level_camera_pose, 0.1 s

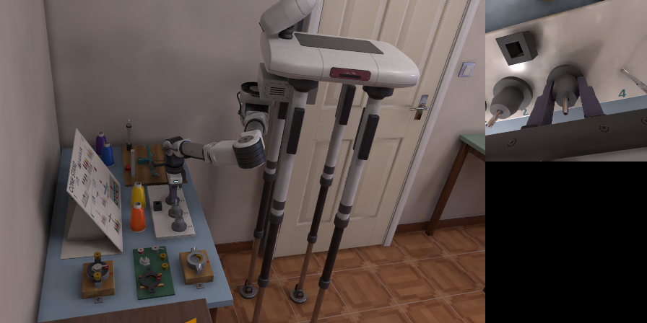R -168 958 1376, 0 100 0, -28 0 96, 33. Base. Camera 998, 5 49 87, 99 -11 0
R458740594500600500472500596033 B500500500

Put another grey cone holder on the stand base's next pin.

R458740594500600500472500596056
